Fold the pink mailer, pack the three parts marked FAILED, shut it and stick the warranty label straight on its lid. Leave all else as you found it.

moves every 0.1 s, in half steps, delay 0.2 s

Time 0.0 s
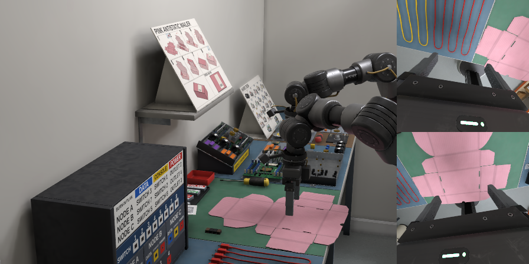C514 R580638709500600500530500595110e653564723 L566648623500600500530500595110e607574574

hold
R500498500 L500498500
R500494500e500494500 L500494500e500494500
R500486500e500486500 L500486500e500486500
R500478500e500478500 L500478500e500478500
R500472500e500470500 L502472501e500472500
R500466500e500464500 L502466501e498466499
R502458501e500458500 L500458500e498458499
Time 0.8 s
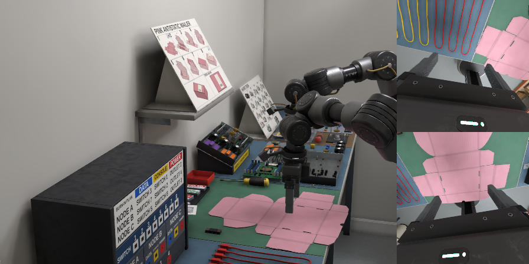C514 R580635709500600500530500595110e653562723 L566645623500600500530500595110e607571574

R502452501e500454500 L500452500e500454500
R500446500e503452500 L500446500e503450502
R501442498e502452497 L502442501e505448504
R501446498e501454498 L501446498e503450502
R500454500e500454500 L501454498e500454500
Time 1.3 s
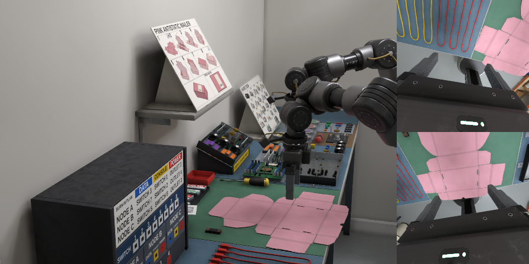C514 R580624709500600500530500595110e653552723 L566634623500600500530500595110e608561574

R500456500e500454500 L500454500e500454500
R500454500e500454500 L499454502e500454500
R502452501e500454500 L500452500e500454500
R502456501e499454502 L500456500e498454499
R500456500e500454500 L500456500e500454500
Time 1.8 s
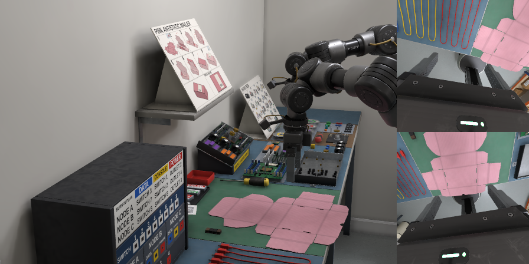C514 R580612709500600500530500595110e654540722 L566622623500600500530500595110e608549574

R500454500e500454500 L500454500e500454500
R500454500e500454500 L500454500e500454500
R500452500e500454500 L502452501e500454500
R500454500e500454500 L502454501e500454500
R500456500e500454500 L500454500e500454500
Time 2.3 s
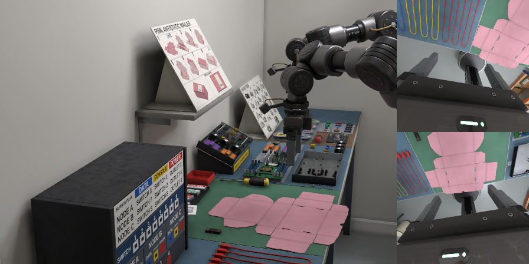C514 R580601709500600500530500595110e654529723 L566610623500600500530500595110e608537574

R500454500e500452500 L500452500e500454500
R502454501e500454500 L500454500e500454500
R502454501e500454500 L500454500e500454500
R502456501e499454502 L500456500e500456500
R500452500e500454500 L500454500e500454500
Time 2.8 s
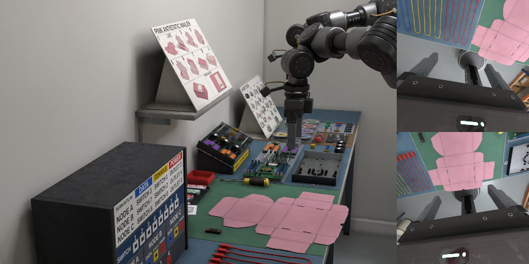C514 R580589709500600500530500595110e654517722 L566599623500600500530500595110e608526574

R500452500e500454500 L500454500e500454500
R500454500e500454500 L500454500e500454500
R500454500e500454500 L502454501e500454500
R500456500e500454500 L502454501e500454500
R500454500e500454500 L500454500e500454500
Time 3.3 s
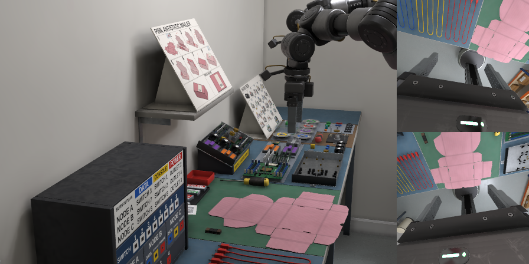C514 R580578709500600500530500595110e654506723 L566588623500600500530500595110e608515575

R500456500e500454500 L500456500e498456499
R500454500e500454500 L500454500e498454499
R500454500e500454500 L501454498e500454500
R503454500e500454500 L501454498e500454500
R503452500e500454500 L502452501e500454500
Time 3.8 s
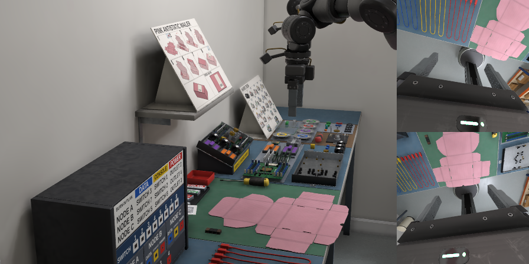C514 R580567709500600500530500595110e654494722 L566576623500600500530500595110e608503574

R502454501e500454500 L502454501e500454500
R500454500e500454500 L500454500e500454500
R500454500e500454500 L500454500e500454500
R500452500e500454500 L500452500e500452500
R500454500e500454500 L500454500e500454500
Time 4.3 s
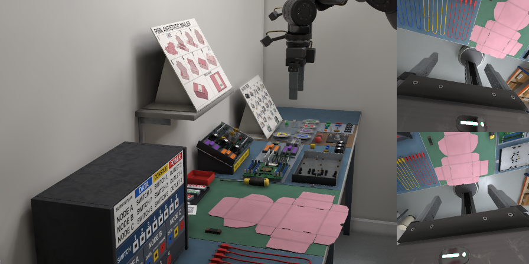C514 R581555709500600500530500595110e654483723 L566565623500600500530500595110e608492574

R500456500e500456500 L500456500e500456500
R500456500e500456500 L500456500e500456500
R500460500e499456502 L502460501e498458499
R500466500e498456503 L502466501e495460496
R502474501e498464503 L500474500e495468496
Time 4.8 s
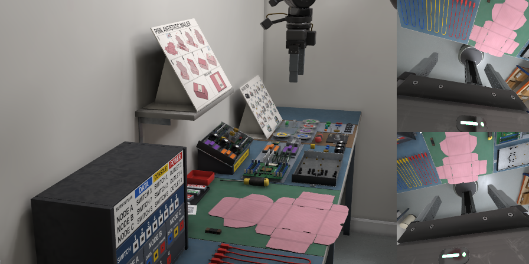C514 R580544709500600500530500595110e654472722 L566554623500600500530500595110e608481574

R500480500e499476502 L500480500e498478499
R500488500e499490502 L500488500e500488500
Re500496500
hold
hold
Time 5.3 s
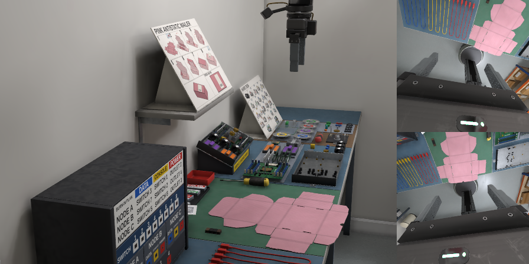C514 R580538709500600500530500595110e653465723 L566548623500600500530500595110e607474574

hold
B497500493
B491500477
R503498502 B484501460
L506496505 B480501452
B482501458
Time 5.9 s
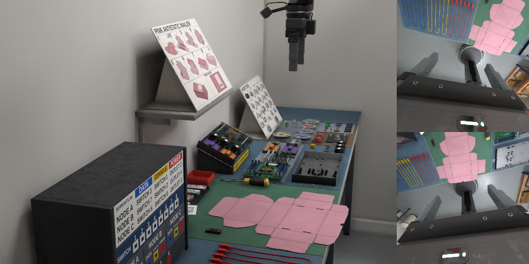C514 R582538711501600500532500595110e656464724 L566548625500600500532500595110e607474576

B490500476
hold
R484504491 L486506492
hold
hold
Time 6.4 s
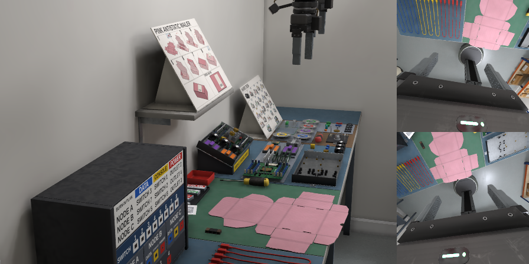C514 R599537724499600500543501590110e671464726 L573546640499600500543501590110e604474585

hold
hold
hold
hold
hold
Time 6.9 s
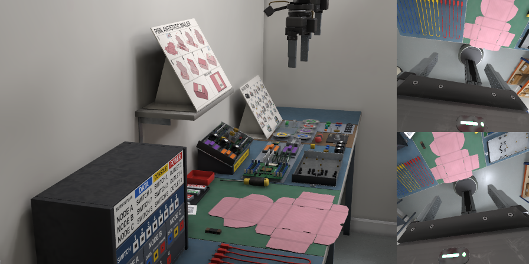C514 R596538722500600500543500590110e670464726 L570548639500600500543500590110e604474585

hold
hold
hold
R503502502499504502500
R496508499497508500500
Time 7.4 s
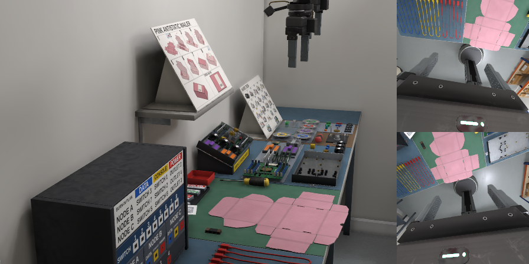C514 R596538722500600500543500590110e670464726 L570548638500600500543500590110e604474585

R485518496494514501500
R478526493492520501500
R473534492490528500500
R470538493489534502500
R469544491486540502500
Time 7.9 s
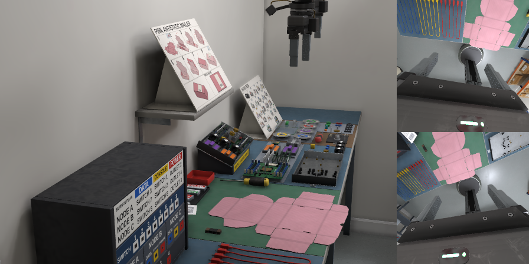C514 R594541721499600497551503586110e668466729 L571547639500600500543500590110e604474585

R467550490483548500500e464536541
R463556489480554497500e462542544
R457564487478560496500e459550547
R454568488476566495500
R454574488474574491500
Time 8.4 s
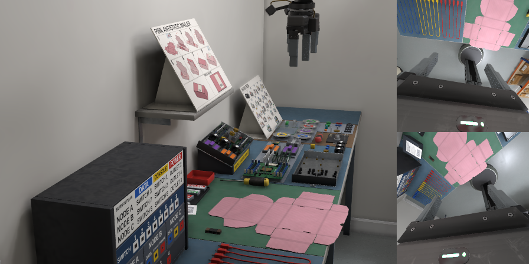C514 R586552719497599485578512561110e659475738 L571547639500600500543500590110e604474585

R456576492472578487500
R458582496470584483500e460582560
R459584501469588481500e465584559
R459588504468592476500e470592560
R461594508465598471500e473602559
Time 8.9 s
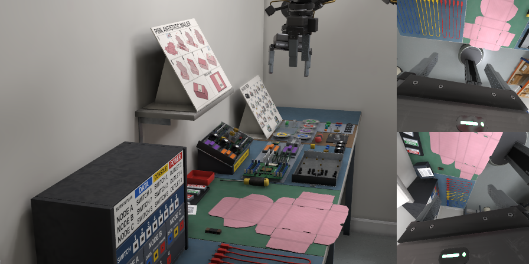C514 R575571717490594468599510500110e649492752 L570547639500600500543500590110e604474585

R464598515465600466500
R471602521465600463500
R475604529465602461500
R483608535464602458500
R489614542465604456500e508610546
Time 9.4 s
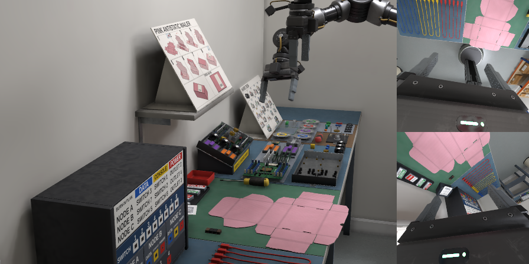C514 R565594719480586454565477428110e642517766 L570548639500600500543500590110e604474585

R498618546467602455500e514608541
R505618549468600453500e519602534
R516620552468598453500
R523620555471596453500
R531616556474590455500
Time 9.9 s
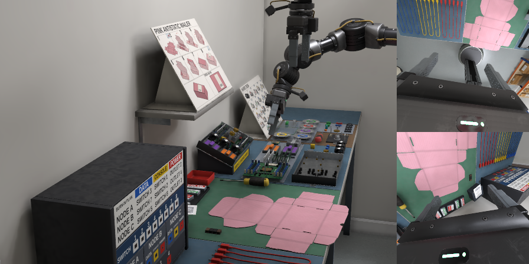C514 R563622730469582451477444421110e645544776 L570548639500600500543500590110e604474585

R538612556477586457500
R543608555479580461500
R547600551482574464500
R548592546483568467500
R547582541485562471500e532548511
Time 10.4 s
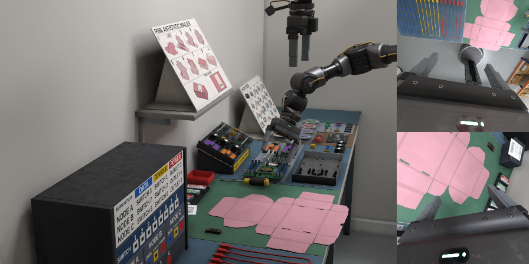C514 R571651743465584458415453478110e653567782 L570547639500600500543500590110e604474585

R547574538489554474500e530540510
R543562533493546477500
R538552529494540481500
R530538523495530486500
R524528515497522490500
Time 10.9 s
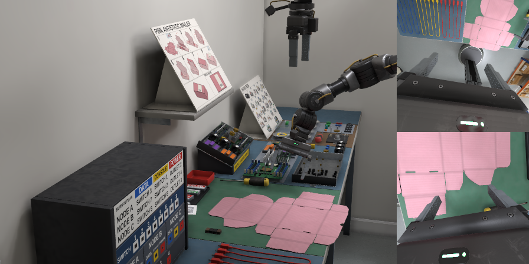C514 R583671753466588466408476530110e661580784 L570547639500600500543500590110e604474585

R514516508498514493500
R506508502
hold
hold
R500498500
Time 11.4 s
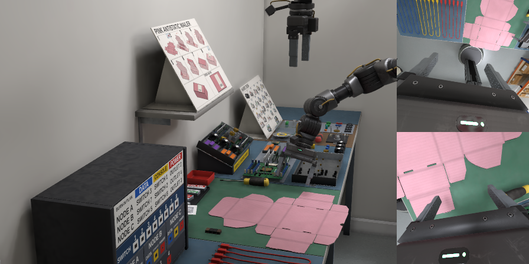C514 R588678757468589469413485547110e664584785 L571547639500600500543500590110e604474585

hold
hold
L513552520504518505500
L525606539506534509500
L535640549507544510500e430572492
L533640553509546512500
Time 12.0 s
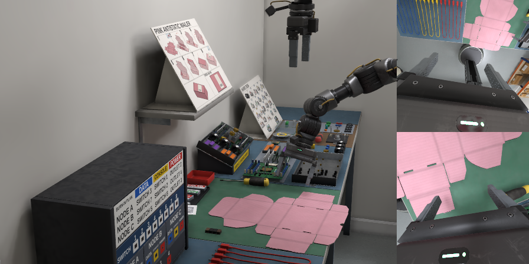C514 R588678757468589469413485546110e664584785 L571550640499600501546500589110e603475584

L533638553510546513500
L535636554510546513500
L537638553509546512500e443572555
L537636553509546512500e446576567
L536636552509544512500e448588571
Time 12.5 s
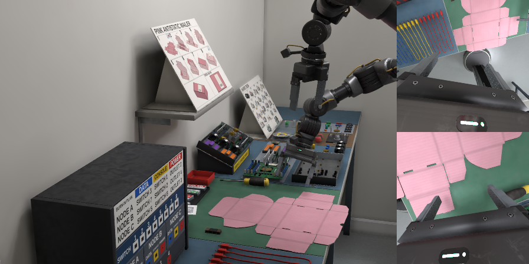C514 R588678757468589469413485546110e664584785 L579584652491599509576501565110e587492589

L536638552510546513500e450602573
L534640551509546512500
L534640551509546512500
L536640552510546513500e469652547
L534638551509546514500e479662534
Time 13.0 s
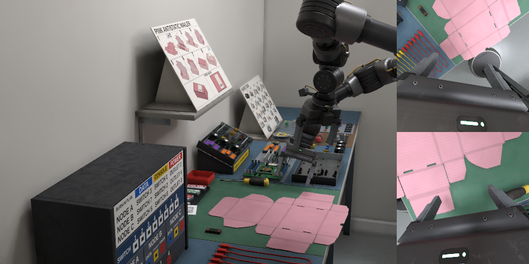C514 R588678757468589469413484546110e664584785 L588618665487597520595506532110e575514606

L534638551509546514500e492656527
L534638551509546512500e506644525
L537640551509546512500e515654506
L533632550510544513500e525648497
L527612541509536512500
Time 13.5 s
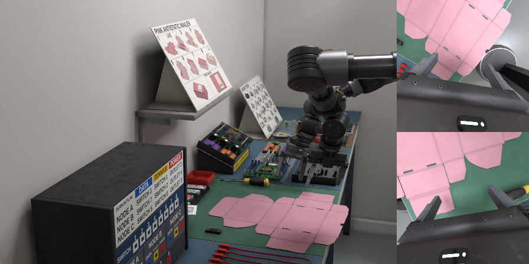C514 R588678757468589469413485546110e664584785 L597652678488594532599515495110e571551616

L518582529506528509500e524582501
L512546517504516505500e515550496
hold
hold
hold
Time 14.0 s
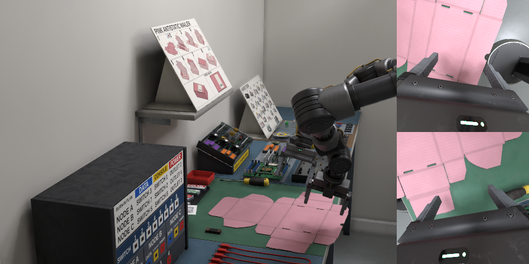C514 R588678757468589469413485546110e664584785 L603676686491591540592523469110e577577616

hold
R498508499500500500460 L498518499
R497516498500500500460 L498534499
R496524495500500500460 L500546497
R495526494500500500460 L498544499
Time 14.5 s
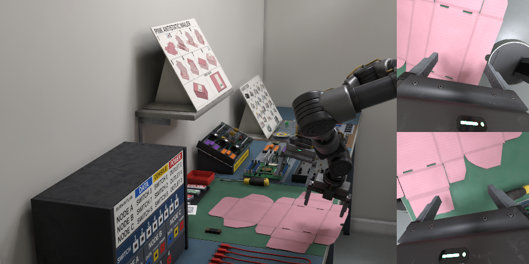C514 R588678757468589469413485546110e664584785 L603679686491591540592523469110e577578616

R496526492500500500460 L498538499e515536486
R498524493502500501460 L498528499500500503500e515534484
R499524492502500501460 L500518497
R499526492500500500460 L501510498
R496526495500500500467 L500508500
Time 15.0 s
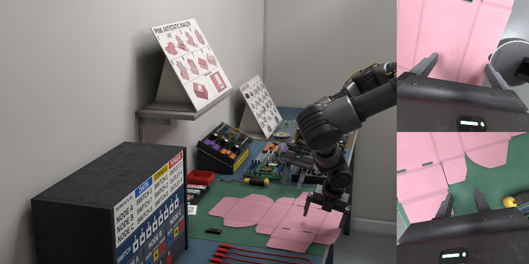C514 R587685755467589469413484546040e662588780 L603688686490591540592524469110e581586614

R494524491
R490516480
R487506468 L500502500500500500500
R487502470 L500508500497504490500
R493500480 L500514500491508478500
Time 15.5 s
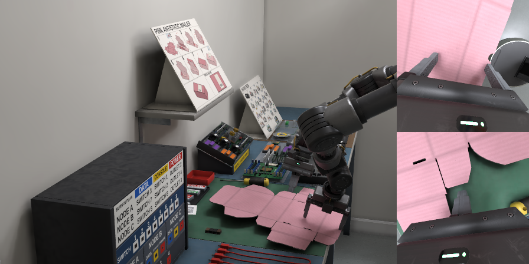C514 R585690752468589469413484546000e660591775 L603689686490591540592524469110e581588614

R496494489 L498516499486514469500
R496486492 L498512499484514465500
R494478491 L497508498486514469500
R495474486 L500502497489510474500
R491472478 L501504498494506485500
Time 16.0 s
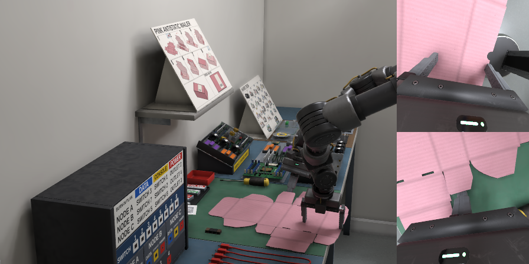C514 R584689748467589469413484546000e658592773 L603691686514594532592500460110e581586617

R486472469
R479476461
R478484453
R479494451
R481504453
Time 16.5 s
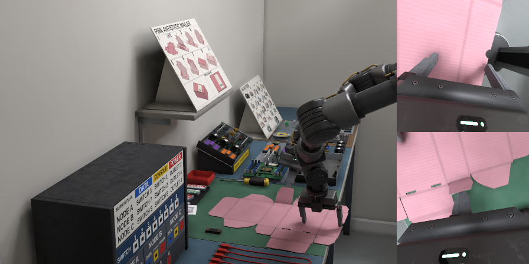C514 R581682741467589469413484546000e657589774 L603690686521594528590493458109e581584620

R480514457
R480522460
R480524460
R483524460
R484520465
